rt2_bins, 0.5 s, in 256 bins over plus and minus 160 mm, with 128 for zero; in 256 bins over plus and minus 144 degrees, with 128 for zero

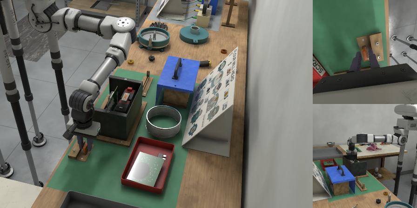R 634 -298 35, 0 0 -100, -98 -22 0, 23. Base. Camera 1191 -964 967, -30 71 -64, 90 44 7

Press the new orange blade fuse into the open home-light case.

0 128 128 128 128 128 128 255 128 128 128
